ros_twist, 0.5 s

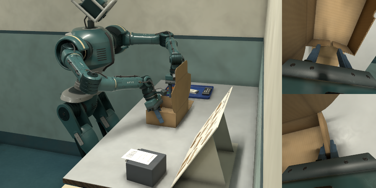R 514 -133 33, 43 3 -90, 8 -100 0, 9. L 498 100 83, 1 -2 -100, -100 -7 -1, 53. Base. Camera 1124 -1503 699, -44 83 -33, 89 46 -3

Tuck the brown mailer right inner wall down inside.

right_twist: {linear: {x: -0.001, y: -0.002, z: -0.034}, angular: {x: 0.00, y: 0.00, z: 0.00}}
right_gripper: {position: 0.008}
left_twist: {linear: {x: -0.006, y: 0.034, z: 0.065}, angular: {x: -0.08, y: -0.09, z: 1.06}}
left_gripper: {position: 0.047}
cmd_vel: {linear: {x: 0.000, y: 0.000}, angular: {z: 0.000}}
